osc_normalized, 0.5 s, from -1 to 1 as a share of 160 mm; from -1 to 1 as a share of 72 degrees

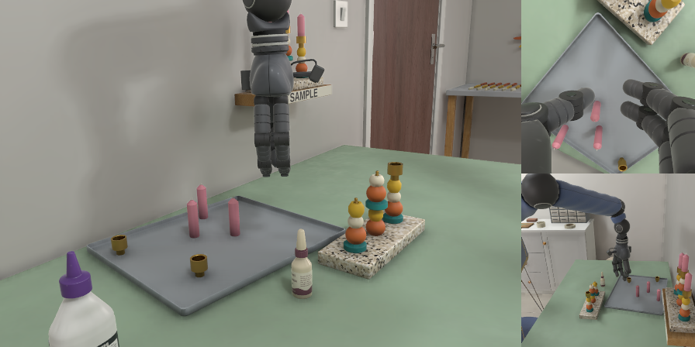R 753 -309 152, -2 0 -100, -32 95 0, 33, tips 0 -28 176, 15 27 178, -15 27 178. Base. Camera 461 391 343, 40 -87 -27, -91 -41 -4

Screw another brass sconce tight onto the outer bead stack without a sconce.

[0.587, 0.355, -0.174, 0.002, -0.002, 0.364, 0.56, 0.000, 0.000, 0.000, 0.000, 0.000, 0.000, 0.000, 0.000, 0.000, 0.000, 0.000, 0.000]
